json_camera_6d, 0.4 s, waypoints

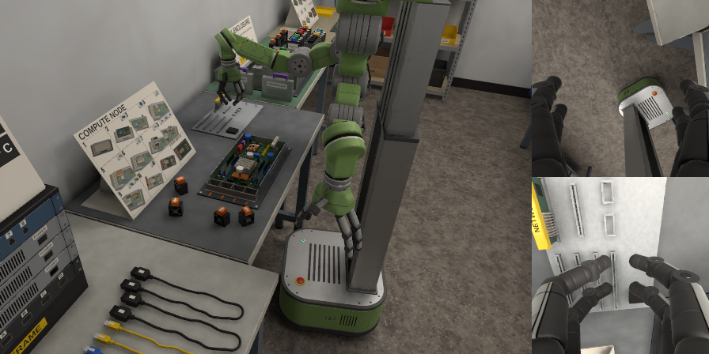R -143 -323 1771, 5 84 55, 94 15 -31, 19, tips 18 -18 146, 18 18 146, -18 18 147, -18 -18 146. L 147 136 1002, -4 81 58, -73 -42 53, 126, tips 18 74 147, 18 -74 147, -18 -74 147, -18 74 147. Base. Camera 863, 4 -81 -58
{"right": {"position": [-0.143, -0.323, 1.771], "rotation": [0.342, -0.526, 0.779, 0.939, 0.151, -0.310], "gripper": 0.019, "thumb": [0.018, -0.018, 0.146], "index": [0.018, 0.018, 0.146], "middle": [-0.018, 0.018, 0.147], "ring": [-0.018, -0.018, 0.146]}, "left": {"position": [0.147, 0.136, 1.002], "rotation": [-0.679, 0.402, -0.614, -0.733, -0.422, 0.534], "gripper": 0.126, "thumb": [0.018, 0.074, 0.147], "index": [0.018, -0.074, 0.147], "middle": [-0.018, -0.074, 0.147], "ring": [-0.018, 0.074, 0.147]}, "base": [0.000, 0.000, 0.000]}

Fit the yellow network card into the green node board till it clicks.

{"right": {"position": [-0.199, -0.374, 1.845], "rotation": [0.350, -0.527, 0.774, 0.935, 0.151, -0.320], "gripper": 0.020, "thumb": [0.018, -0.018, 0.146], "index": [0.018, 0.017, 0.146], "middle": [-0.018, 0.018, 0.146], "ring": [-0.018, -0.018, 0.146]}, "left": {"position": [0.148, 0.136, 1.002], "rotation": [-0.679, 0.401, -0.615, -0.733, -0.422, 0.534], "gripper": 0.126, "thumb": [0.018, 0.074, 0.147], "index": [0.018, -0.074, 0.147], "middle": [-0.018, -0.074, 0.147], "ring": [-0.018, 0.074, 0.147]}, "base": [0.000, 0.000, 0.000]}
